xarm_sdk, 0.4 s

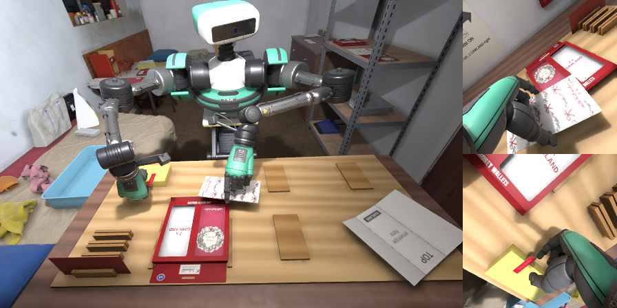R 521 -272 72, -83 -21 -52, 53 0 -85, 16, tips 15 25 124, 16 69 125, 6 43 74, -10 40 66, -21 40 59. L 566 5 76, -1 -15 -99, -98 19 -2, 58, tips 15 4 125, 15 -94 126, 6 -44 67, -10 -42 59, -22 -41 54. Base. Camera 1010 29 542, -80 -3 -60, 0 100 -5
right.set_servo_cartesian([520.8, -272.5, 72.0, -121.4, 6.3, 100.1])
right.set_gripper_position(143)
right.move_thumb(15.1, 24.9, 124.3)
right.move_index(15.5, 68.6, 125.0)
right.move_middle(6.2, 43.5, 74.0)
right.move_ring(-10.2, 40.3, 65.8)
right.move_little(-21.1, 39.6, 59.3)
left.set_servo_cartesian([566.4, 4.7, 76.4, -178.7, -8.3, -101.2])
left.set_gripper_position(511)
left.move_thumb(15.1, 3.5, 125.1)
left.move_index(15.1, -94.1, 125.9)
left.move_middle(6.4, -44.4, 66.6)
left.move_ring(-10.4, -41.6, 59.1)
left.move_little(-21.7, -40.6, 53.9)
base.move(0.0, 0.0, 0.0)

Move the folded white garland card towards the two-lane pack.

right.set_servo_cartesian([521.0, -272.5, 72.4, -121.4, 6.2, 100.0])
right.set_gripper_position(144)
right.move_thumb(15.3, 24.2, 124.0)
right.move_index(15.4, 68.7, 125.0)
right.move_middle(6.1, 43.4, 74.0)
right.move_little(-21.0, 39.6, 58.8)
left.set_servo_cartesian([506.8, -69.6, 75.6, -178.8, -8.9, -133.5])
left.set_gripper_position(375)
left.move_thumb(15.2, -1.3, 126.0)
left.move_index(15.2, -89.3, 126.5)
left.move_middle(6.4, -43.9, 66.6)
left.move_ring(-10.6, -41.9, 58.8)
left.move_little(-21.3, -40.6, 53.9)
base.move(0.0, -0.1, 0.0)
